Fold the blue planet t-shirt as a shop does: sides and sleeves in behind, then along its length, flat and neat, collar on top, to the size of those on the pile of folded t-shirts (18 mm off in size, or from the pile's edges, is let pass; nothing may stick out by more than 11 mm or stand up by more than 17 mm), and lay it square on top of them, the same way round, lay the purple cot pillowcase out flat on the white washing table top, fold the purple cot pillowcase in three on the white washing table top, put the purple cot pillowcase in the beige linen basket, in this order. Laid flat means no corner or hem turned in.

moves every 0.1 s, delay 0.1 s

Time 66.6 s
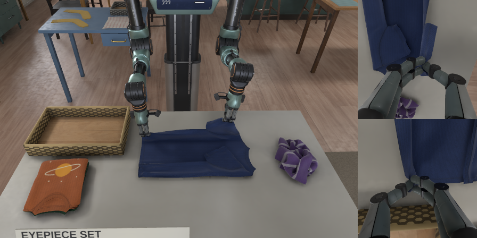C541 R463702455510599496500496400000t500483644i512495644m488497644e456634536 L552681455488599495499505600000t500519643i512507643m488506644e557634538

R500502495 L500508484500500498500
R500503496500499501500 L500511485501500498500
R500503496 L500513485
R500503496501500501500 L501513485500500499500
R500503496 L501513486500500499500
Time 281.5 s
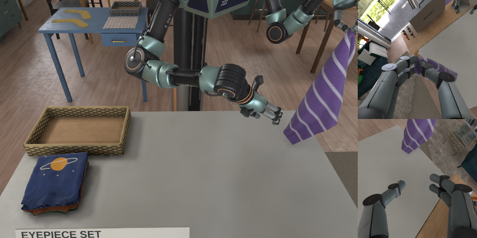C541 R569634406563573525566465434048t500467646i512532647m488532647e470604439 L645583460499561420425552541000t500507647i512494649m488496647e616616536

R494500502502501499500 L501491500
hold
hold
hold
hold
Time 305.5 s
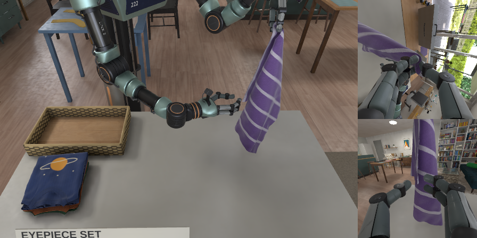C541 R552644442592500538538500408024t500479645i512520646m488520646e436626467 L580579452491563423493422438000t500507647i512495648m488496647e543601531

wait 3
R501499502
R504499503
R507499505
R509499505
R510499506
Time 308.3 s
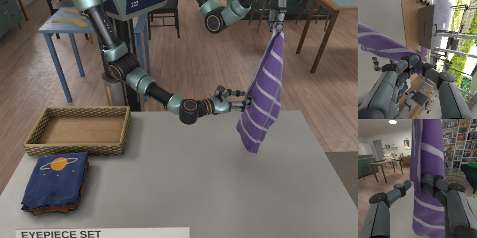C541 R563644447592500538538500408024t500479645i512520646m488520646e446623469 L580579452491563423493422438000t500507647i512495648m488496647e543601531

hold
hold
hold
hold
hold
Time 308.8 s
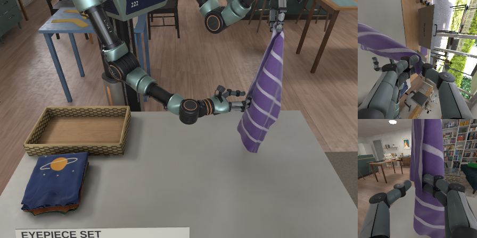C541 R563644447592500538538500408024t500479645i512520646m488520646e446623469 L580579452491563423493422438000t500507647i512495648m488496647e543601531

hold
hold
hold
hold
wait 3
R500499500t500502500i500498500m500499500
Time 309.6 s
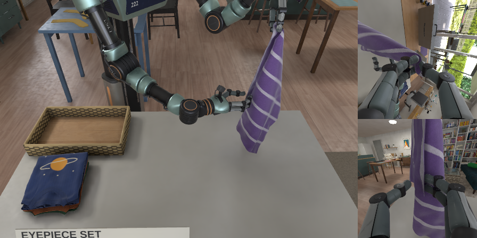C541 R563644447592500538538500408024t500479645i512520646m488520646e446623469 L580579452491563423493422438000t500507647i512495648m488496647e543601531

R501499499t500504500i500496500m500496500
R501499499
R501499499t500504500i500496500m500496500
R501499499t500504500i500496500m500496500
R501498499t500504500i500496500m500496500
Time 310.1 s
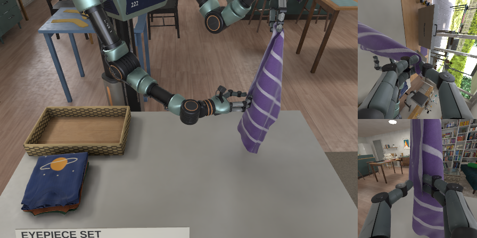C541 R564644447592500538538500408016t500483645i512517646m488516646e446623469 L580579452491563423493422438000t500507647i512495648m488496647e543601531

Rt500504500i500496500m500496500
Rt500504500i500496500m500496500
R499499501t500504500i500496500m500496500
Rt500504500i500496500m500496500
Rt500504500i500495500m500496500
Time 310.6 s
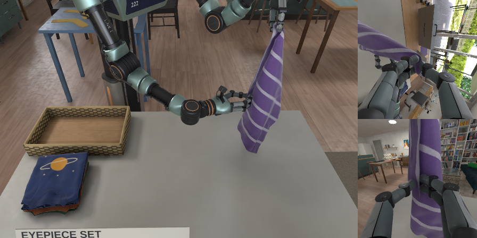C541 R564644446592500538538500408006t500489645i512512646m488511646e447623468 L580579452491563423493422438000t500507647i512495648m488496647e543601531

Rt500504500i500495500m500496500
Rt500504500i500495500m500496500
Rt500504500i500495500m500495500
Rt500505500i500494500m500495500
Rt500501499i500493499m500494499
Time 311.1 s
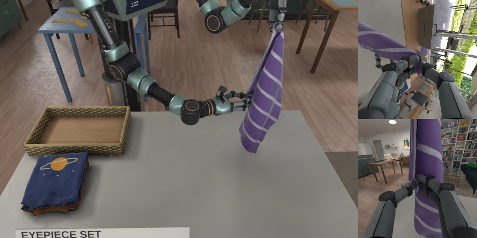C541 R564644446592500538538500408000t500492646i512507648m488508647e447623468 L580579452491563423493422438000t500507647i512495648m488496647e543601531

Rt500504498i500496498m500497498
Rt500509496i500493496m500493497
Rt500514494i500490495m500491496
Rt500515493i500488494m500489495
Ri500489495
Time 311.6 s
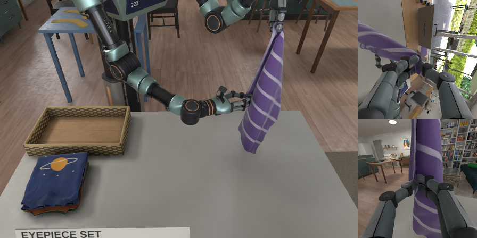C541 R564644446592500538538500408000t500493646i512505647m488506647e447623468 L580579452491563423493422438000t500507647i512495648m488496647e543601531

hold
hold
hold
hold
hold
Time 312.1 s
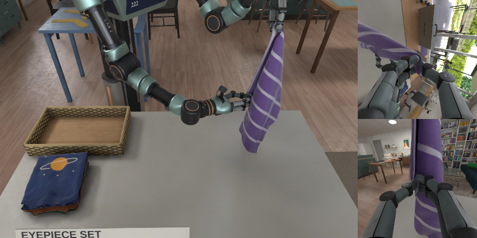C541 R564644446592500538538500408000t500493646i512504647m488506647e447623468 L580579452491563423493422438000t500507647i512495648m488496647e543601531

hold
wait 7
R499499500499500500500
R496498496497500501500 L499499500
R494496490496500502500 L500500500501499501500
R492495487495500503500 L500500500501499503500
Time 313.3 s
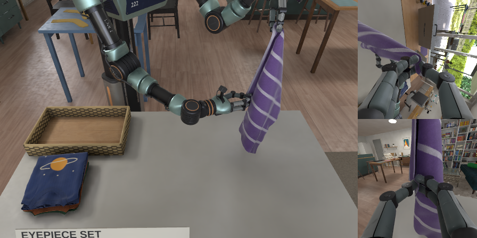C541 R564644446592501538538499408000t500493646i512504647m488506647e447623468 L580579452491563423493422438000t500507647i512495648m488496647e543601531

R491494485494500503500 L500500500501499503500
R491494484492500504500 L500501500501499503500
R491492483492500504500 L501501500501498503500
R490491482491500504500 L501501500500498504500
R490490482491500505500 L501501501500498504500
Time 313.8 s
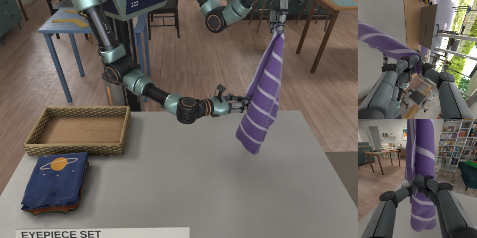C541 R560642438592512538539491408000t500493646i512504647m488506647e443623464 L580580452489564424499423436000t500507647i512495648m488496647e544600531

R490489482491500505500 L501502501501499504500
R490487481491500505500 L501502500501499504500
R489487480490500505500 L501502500501498505500
R490486481489500506500 L501502500501498505500
R490486481489500506500 L501502500501498505500
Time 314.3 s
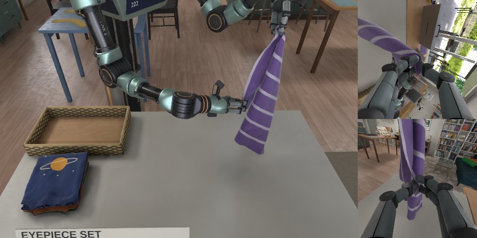C541 R555637428590526535540480411000t500493646i512504647m488506647e440623458 L581582451486564424506424435000t500507647i512495648m488496647e545600532

R490485481489500506500 L501502500501498505500
R489482480489500506500 L502502500501498505500
R489480481489500506500 L502502500501498505500
R490479481489500506500 L501502500501498505500
R490477481488500506500 L501502500501498505500
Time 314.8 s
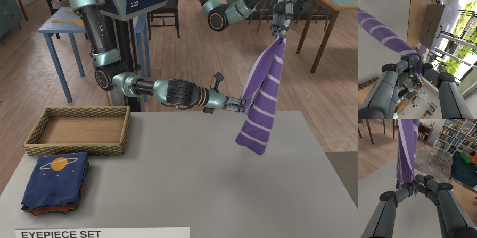C541 R550629417587542528543467416000t500494646i512504647m488506647e439621450 L583583451483564425516426434000t500507647i512495648m488496647e546599532

R491476483488500506500 L502502501501498505500
R491475484488500506500 L502502501501498505500
R493474485489501506500 L502502501501498505500
R495475487489500506500 L502502500501498505500
R497476489489500506500 L502502500501498505500
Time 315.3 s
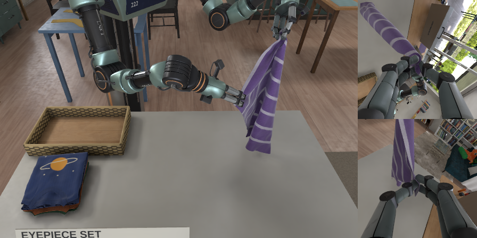C541 R546618408581556517547455424000t500494646i512504647m488506647e441618442 L584585450480564426525430433000t500507647i512495648m488496647e547598532

R498476491488500506500t500513494 L501502500501498505500
R500476493489500506500 L501502501501498505500
R500478494489500506500 L501502501501499505500
R500478494489500506500 L502502501501499505500
R500479494489500506500 L502502500501498504500
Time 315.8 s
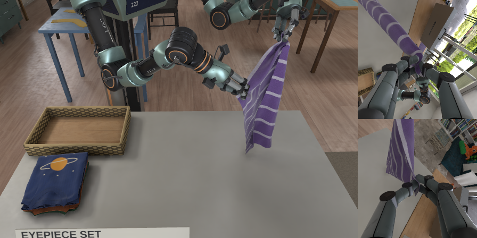C541 R545606402575566506552447433000t500494646i512504647m488506647e449613439 L585587450476563426533434433000t500507647i512495648m488496647e548597533

R501480496490500505500 L501502500501498504500
R500480496491500505500 L500501500501498504500
R500480497491500505500 L501501500501499504500
R500482497491500505500 L501501500501499504500
R501483499492500504500 L501501501500498503500
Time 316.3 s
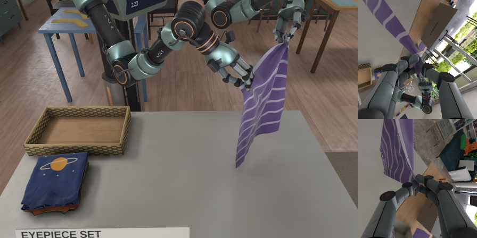C541 R546597399568573494558441443000t500494646i512504647m488506647e459608439 L586588449473563427540438432000t500507647i512495648m488496647e549596533

R501484499493500504500 L500501501500498503500
R500486500494500504500 L500501501501499503500
R500488500494501503500 L500500501
R500492501 L500500501500500501500
R499496501
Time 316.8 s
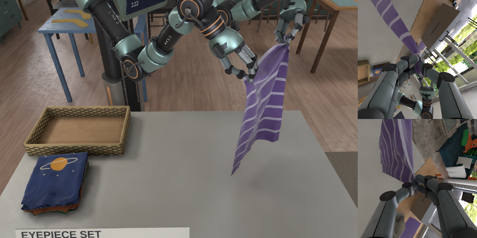C541 R546590398563576484562439451000t500494646i512504647m488506647e467604441 L587589449472562427544441432000t500507647i512495648m488496647e550595533

hold
L498499500
hold
hold
L498499501
